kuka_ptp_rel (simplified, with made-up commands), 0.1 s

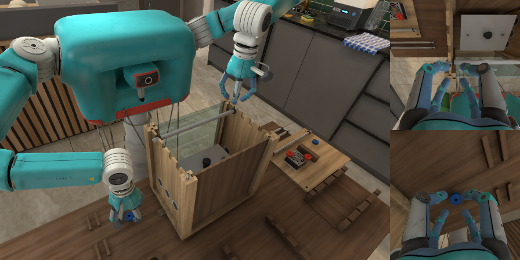R joints 69 49 -80 110 74 -77 -123, 407 -180 15, 0 0 -100, -95 -32 0, 42, tips 0 -28 123, 27 0 123, 0 28 123, -27 0 123. L joints 121 68 -94 118 -59 81 26, 372 193 301, 0 0 -100, 73 -68 0, 31, tips 0 22 123, 22 0 123, 0 -22 123, -22 0 123. Torso joints 376. Base. Camera 769 -221 650, -61 43 -66, 52 85 7

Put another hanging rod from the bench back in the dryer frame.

R: GRIP(42.2)
L: PTP_REL {A1 -0.86, A2 4.36, A3 -0.03, A4 1.23, A5 -0.98, A6 1.25, A7 -2.80}
L: GRIP(31.6)
